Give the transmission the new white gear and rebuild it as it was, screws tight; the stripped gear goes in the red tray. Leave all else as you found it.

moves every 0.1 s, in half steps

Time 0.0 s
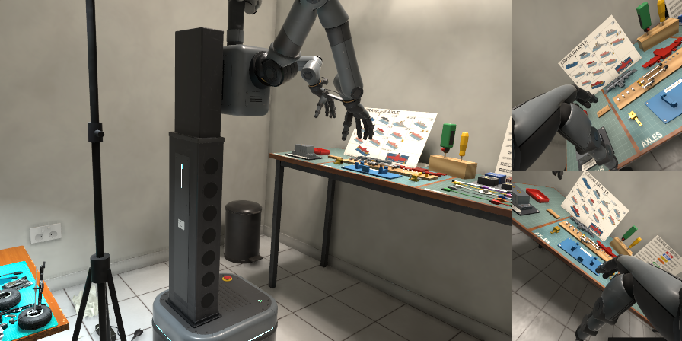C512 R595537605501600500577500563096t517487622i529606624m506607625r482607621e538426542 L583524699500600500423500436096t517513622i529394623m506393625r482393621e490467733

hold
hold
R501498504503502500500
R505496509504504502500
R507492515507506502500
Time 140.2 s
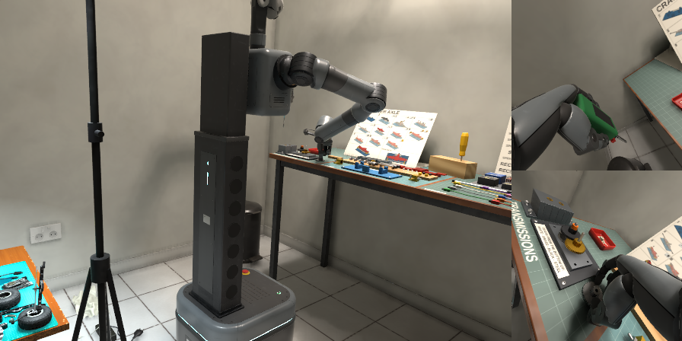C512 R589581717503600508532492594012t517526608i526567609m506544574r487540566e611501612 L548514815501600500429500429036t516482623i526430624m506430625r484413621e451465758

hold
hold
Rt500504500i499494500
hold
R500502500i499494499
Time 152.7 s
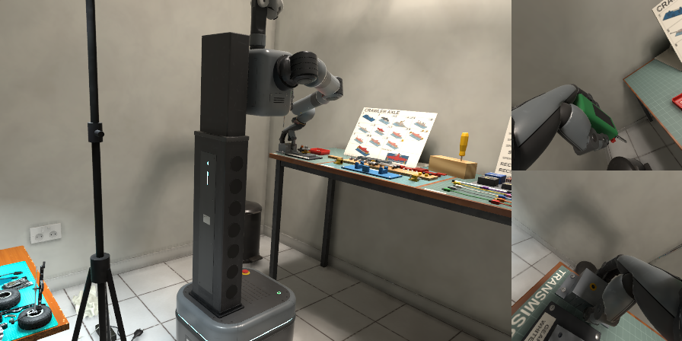C512 R551572765500600500437500578051t517513624i527580625m506580625r487540561e582494665 L548514815501600500429500429036t516482623i526430624m506430625r484413621e451465758

R502462499500504500500
R507452492500522500500m500492498r500501497
R512450483500542500500
R518454475500550500500
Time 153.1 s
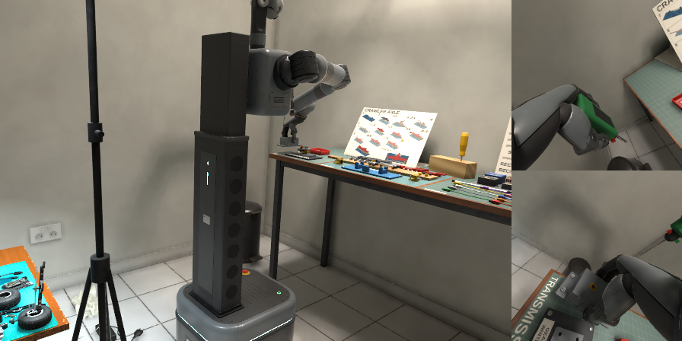C512 R552563764501600501450500587051t517512624i527580625m506580625r487541558e587482663 L548514815501600500429500429036t516482623i526430624m506430625r484413621e451465758

R519462469498550501500r500501499e536446471
R521468465500552503500e543480461
R524472466501554502500
R525476467501554502500
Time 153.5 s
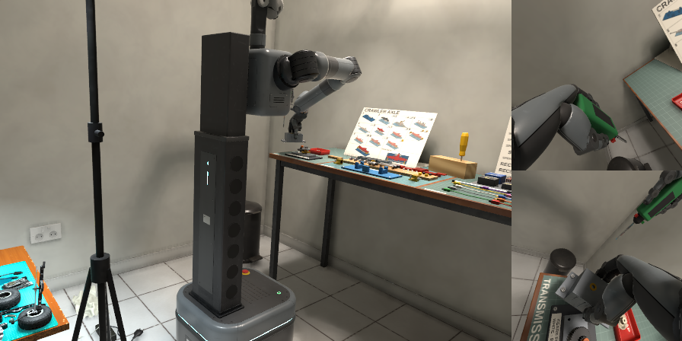C512 R558556756500600500491500600051t517512624i527580625m506580625r487542557e595474656 L548514815501600500429500429036t516482623i526430624m506430625r484413621e451465759

R525476467501554502500
R525478467500554500500
R525482464500552500500e515500480
R524488466500552500500e511498488 L497496500
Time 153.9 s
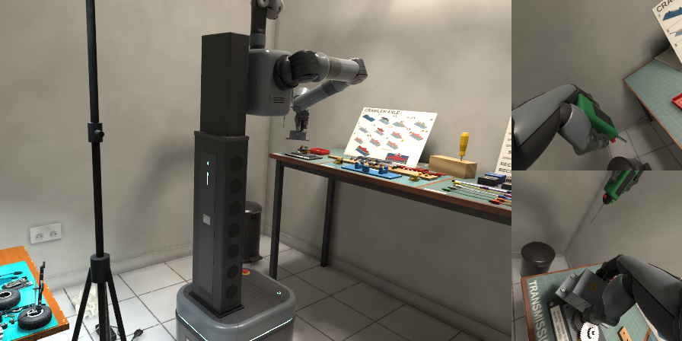C512 R563552749500600501529499596051t517512624i527580625m506580625r487542557e600476650 L548514815501600500429500429036t516482623i526430624m506430625r484413621e451465758

R524492466500552500500e507498492
R522496467498552501500e503500498
R522500470498554501500
R520506474497554500500 L500496497
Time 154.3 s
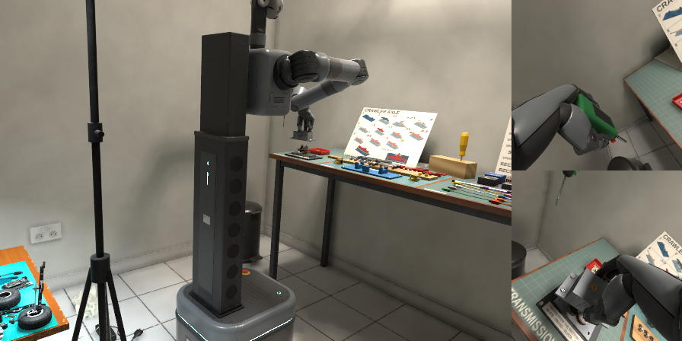C512 R568552742500600501564499577051t517512624i527580625m506580625r487542557e601476649 L548514815501600500429500429036t516482623i526430624m506430625r484413621e451465758

R515514478499550498500
R507514487499532498500
R502510493
R499504498500502500500
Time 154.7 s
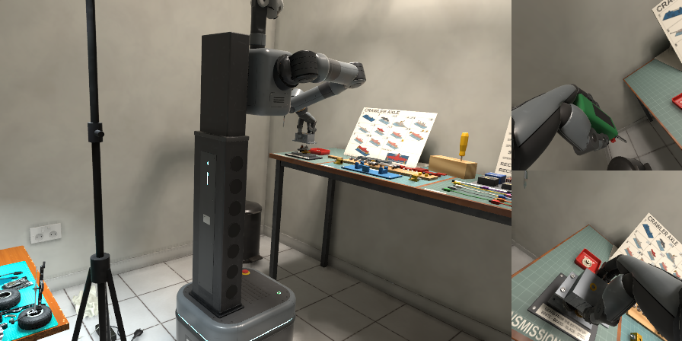C512 R569554740500600501578499563051t517512624i527580625m506580625r487542557e599480651 L548514815501600500429500429036t516482623i526430624m506430625r484413621e451465758

hold
hold
hold
R500502500498500501500
R503508500497500500500
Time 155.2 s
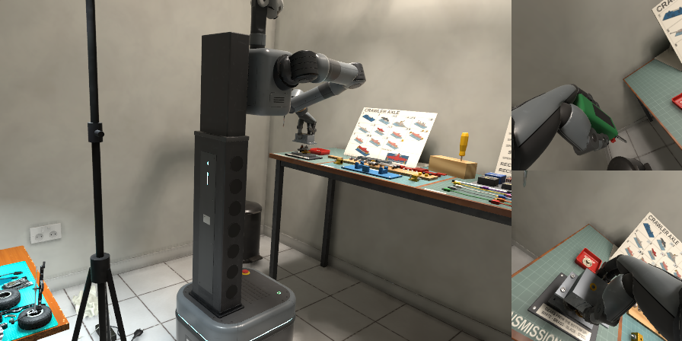C512 R570555740500600500578500563051t517512624i527580625m506580625r487542557e599480651 L548514815501600500429500429036t516482623i526430624m506430625r484413621e451465758

R502524499e493506508
R499540498t503517498r500501500
R499548498
R499546498
